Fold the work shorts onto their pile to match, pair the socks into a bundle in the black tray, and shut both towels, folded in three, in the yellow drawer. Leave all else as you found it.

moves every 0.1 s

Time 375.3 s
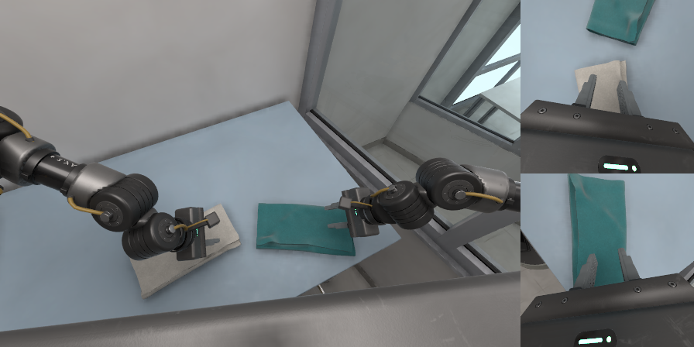C556 R549658315456586526488466593037e641591285 L472657305536586536512534407037e392573311 E494556

L500500499500499500500 B473498578
R500500500 B474498573
B476498568
L501500500 B479499559
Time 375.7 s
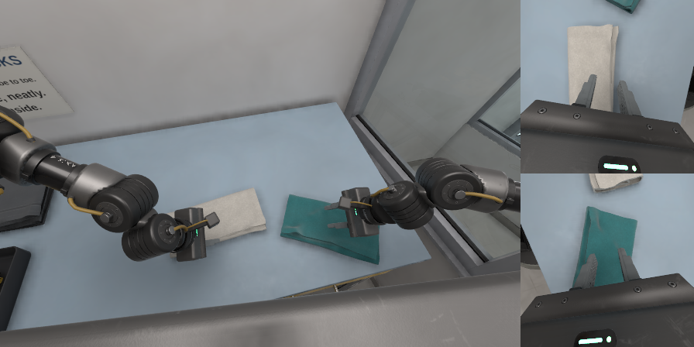C556 R549658315456586526488466593037e640591288 L472657305536586537513534407037e390573307 E494556

B483499547
B488499533
R502501501 B493500519
L501500501500501500500 B496500507
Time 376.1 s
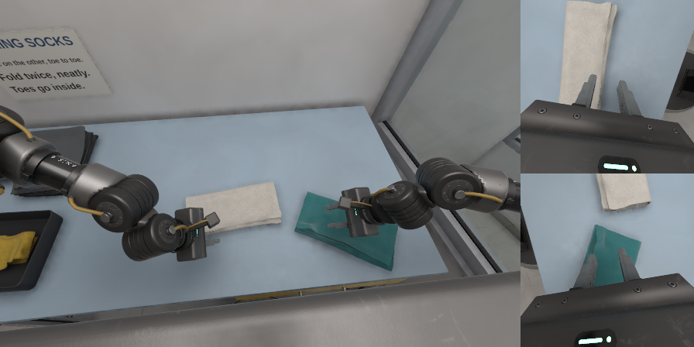C556 R549658315456586526488466593037e641591286 L472657305536586537513534407037e393574311 E494556

R502500500 B492500505
L501500501 B483500511
B472499518
R499498496 B462499524
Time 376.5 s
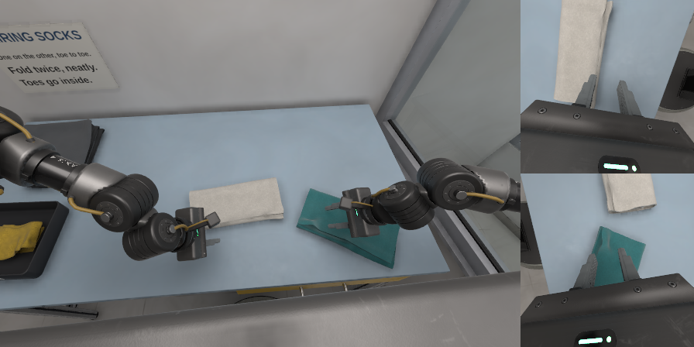C557 R549658314456586525488466593037e641591283 L472658305536586536512534407037e391573306 E494556

L499499496 B453499528
B446498532
R500500500 B440498538
B434497541
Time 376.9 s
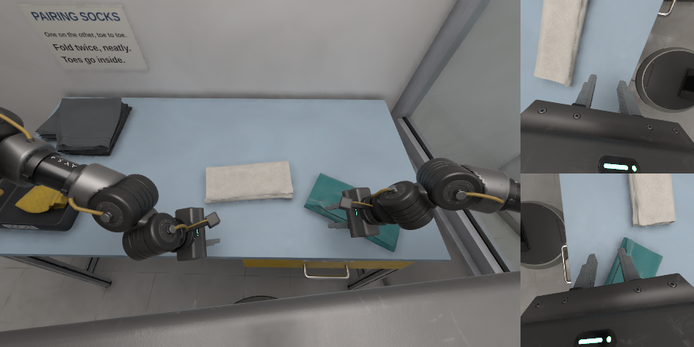C556 R549658315456586526488466593037e641591283 L472658305536586536512534407037e391574305 E494556

B430497543
L499499498 B427497546
B427497545
B427497545
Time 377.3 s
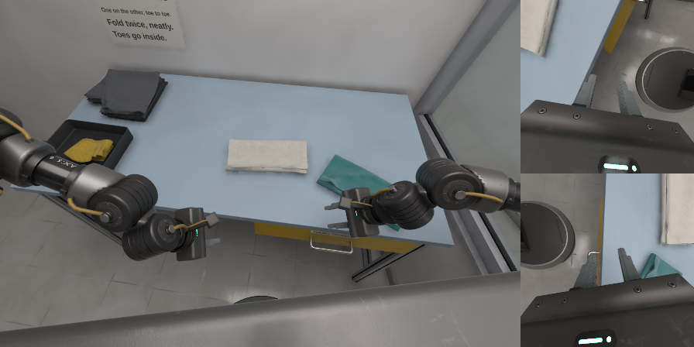C556 R549658315456586526488466593037e641591284 L472658305536586536512534407037e391574305 E494556

B430497544
B432497542
B437497539
B443498534
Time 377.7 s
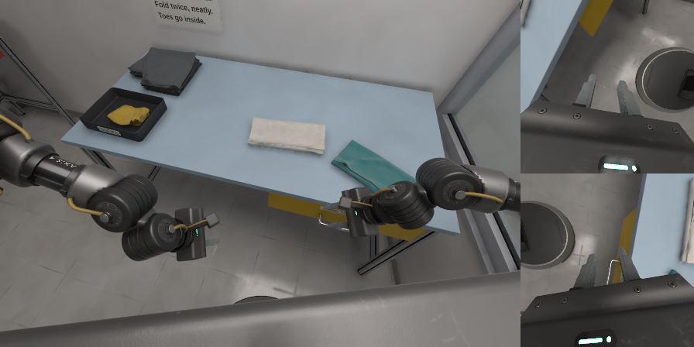C556 R549658315456586526488466593037e641591286 L472657306536586536512535407037e392574311 E494556

B450498530
R501501501 B459499525
L501501502 B468499520
B476499514
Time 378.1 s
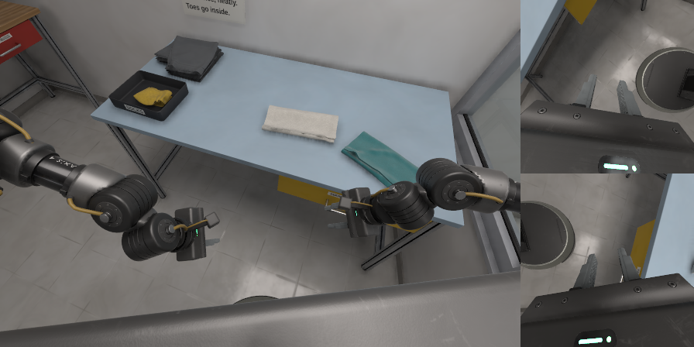C556 R549658315456586526488466593037e641591286 L472657306536586537512535407037e392574311 E494556

B487499508
B495500500
B499500488
R501501502 B499500474
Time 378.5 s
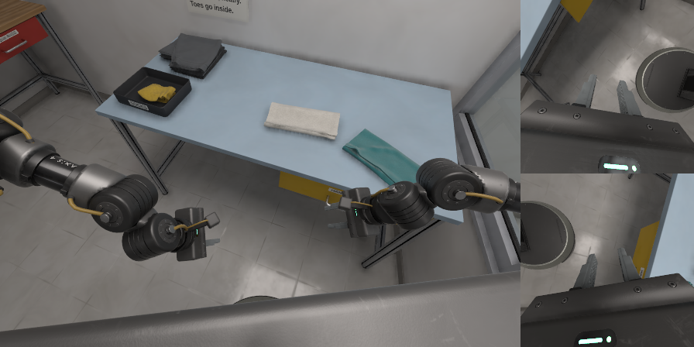C556 R549658315456586526488466593037e642591285 L472657306536586537512535407037e392574312 E494556

R502500500 L502500501 B498500457
B497500444
R502499497 B496500433
B496500428
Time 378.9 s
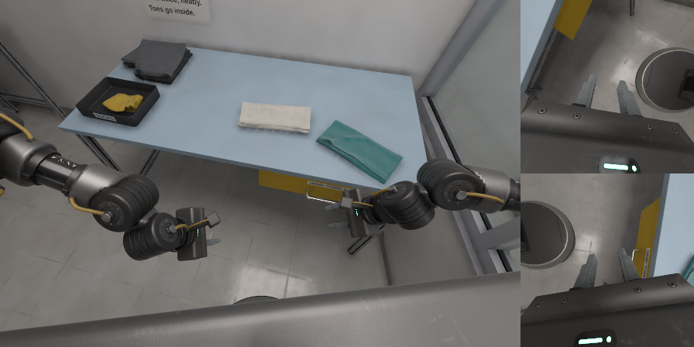C556 R549658315456586526488466593037e641591285 L472658306536586536512534407037e392574311 E494556

L500500500 B496500424
B496500428
R500500500 B496500433
B497500444
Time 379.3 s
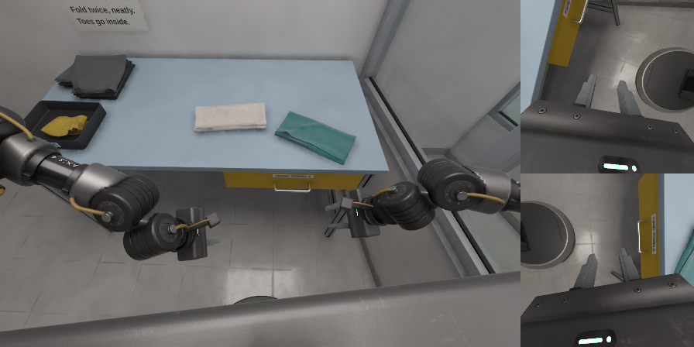C556 R549658315456586526488466593037e643591281 L472658305536586536512534407037e394574313 E494556

B497500456
B498500472
R498500501 L498500500 B499500487
R497500501
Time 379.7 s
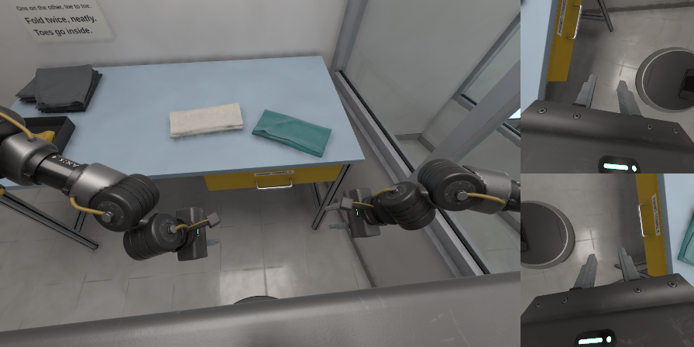C556 R549658315456586526489466593037e641591285 L472657305536586536512534407037e392574311 E494556

L498500500
hold
hold
hold
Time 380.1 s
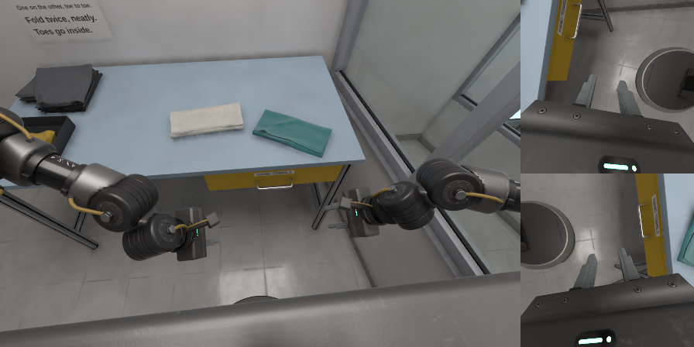C556 R549658315456586526488466593037e641591285 L472658305536586536512534407037e392574311 E494556

R497504503502500500500
R494508507504501499500
R492511509505501499500
R492511510505502499500
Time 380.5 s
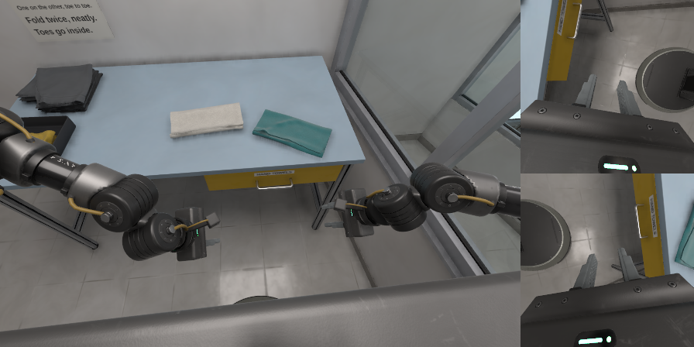C556 R547660317457585529489463592037e639594285 L472657305536586536512534407037e392574311 E494556

R492512511506502499500
R491513511507502499500
R490514512507502499500
R489515514507502499500
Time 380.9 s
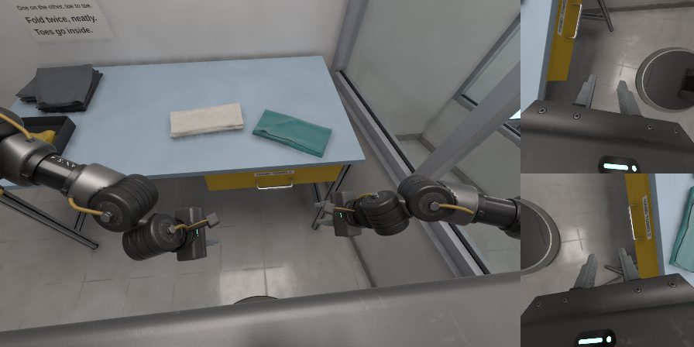C556 R543666322459583538491454588037e636602283 L472657305536586536512534407037e392574311 E494556

R488517516508502499500
R488519517509502498500
R487520519510503498500
R487521520510503498500
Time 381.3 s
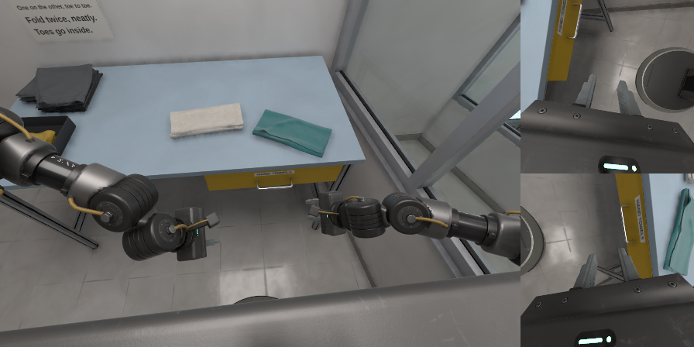C556 R538674329462579549492445583037e630612279 L472657305536586536512534407037e392574311 E494556

R486523521510503498500
R486524523511503498500
R486525524511504498500
R486525525511504498497e469525497
